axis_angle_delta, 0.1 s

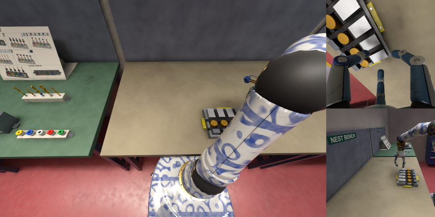R 359 -279 954, -1 4 -100, 53 -85 -4, 59, tips 0 -38 147, 32 19 147, -32 19 147. Base. Head 0 55. Camera 12 151 1417, 57 0 -82, 0 -100 0

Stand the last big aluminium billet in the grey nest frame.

position: -0.6 3.5 3.6; rotation: -0.95 0.23 0.21 0.5; gripper: 9.1; thumb: 0.0 -1.8 0.0; index: 1.6 0.9 0.0; middle: -1.6 0.9 0.0
base: 0.0 0.0 0.0
head: -0.1 -0.1
